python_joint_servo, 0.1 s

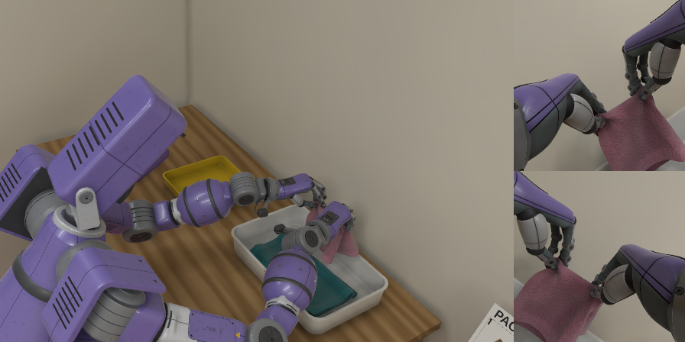R joints 83 24 -53 79 8 -33 50, 748 -50 988, 63 23 -74, 73 17 67, 1, tips 18 40 124, 22 57 127, 3 55 125, -13 47 122. L joints 73 11 -30 78 12 -36 22, 748 41 988, 63 -24 -74, -73 17 -67, 2, tips 12 -41 123, 21 -56 127, 5 -59 127, -13 -48 121. Torso joints 410. Base. Camera -190 -965 2022, 48 67 -57, 83 -56 5
right.servo_j([1.454, 0.411, -0.924, 1.379, 0.131, -0.582, 0.880])
right.gripper.move(0.001)
right.move_thumb(0.018, 0.040, 0.124)
right.move_index(0.022, 0.057, 0.127)
right.move_middle(0.003, 0.055, 0.125)
right.move_ring(-0.013, 0.047, 0.122)
left.servo_j([1.274, 0.195, -0.524, 1.367, 0.209, -0.628, 0.377])
left.gripper.move(0.002)
left.move_thumb(0.012, -0.041, 0.123)
left.move_index(0.021, -0.056, 0.127)
left.move_middle(0.005, -0.059, 0.127)
left.move_ring(-0.013, -0.048, 0.121)
torso.move(0.410)
base.move(0.000, 0.000, 0.000)

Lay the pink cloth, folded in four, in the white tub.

right.servo_j([1.394, 0.382, -0.899, 1.321, 0.057, -0.512, 0.893])
right.gripper.move(0.000)
right.move_thumb(0.021, 0.077, 0.103)
right.move_index(0.019, 0.026, 0.113)
right.move_middle(0.005, 0.046, 0.120)
right.move_ring(-0.013, 0.048, 0.122)
left.servo_j([1.238, 0.183, -0.524, 1.306, 0.189, -0.543, 0.371])
left.gripper.move(0.000)
left.move_thumb(0.020, -0.077, 0.103)
left.move_index(0.019, -0.028, 0.114)
left.move_middle(0.005, -0.045, 0.120)
left.move_ring(-0.012, -0.047, 0.121)
